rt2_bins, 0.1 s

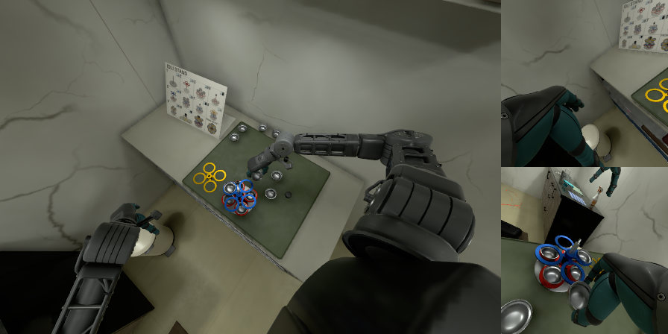R 389 -314 960, 1 1 -100, 59 81 2, 32, tips 15 13 124, 15 77 126, 6 44 65, -10 42 57. L 527 102 1107, 0 0 -100, -100 0 0, 96, tips 15 12 123, 21 -106 124, 4 -106 125, -13 -107 122. Base. Camera 201 -48 1674, 29 -35 -89, -76 -65 0

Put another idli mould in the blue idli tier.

0 124 136 131 128 128 138 210 128 128 128 128 128 128 128 128 128 128 128 128 128 128 128 128 128 128 0 128 128 128 128 128 128 128 128 128 128 128 128 128 128 128
